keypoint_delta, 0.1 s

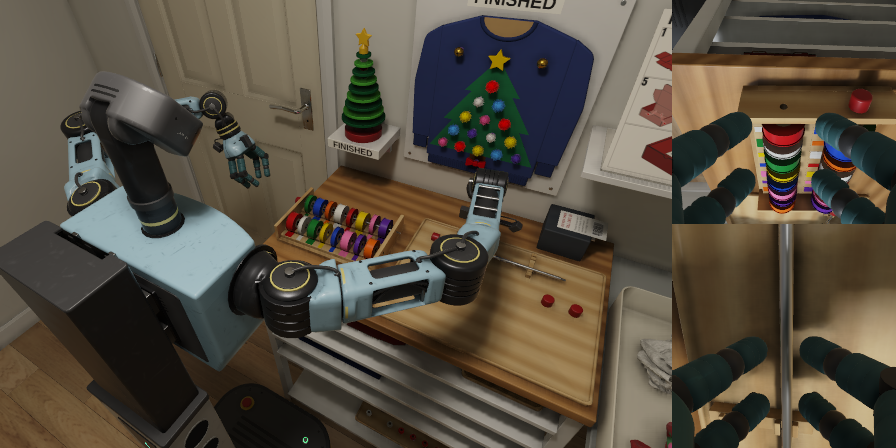R 337 756 755, 8 99 15, -49 17 -85, 17, tips 19 -17 131, 19 16 131, -19 16 131, -19 -17 131. L -248 639 924, 37 91 -20, 48 0 88, 34, tips 19 25 131, 19 -25 131, -19 -25 131, -19 25 131. Base. Camera 802, -3 66 75, 100 4 0

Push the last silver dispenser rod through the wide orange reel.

R501515502502499504498500496t500500500i500500500m500500500r500500500 L500500500t500500500i500500500m500500500r500500500 B500500500
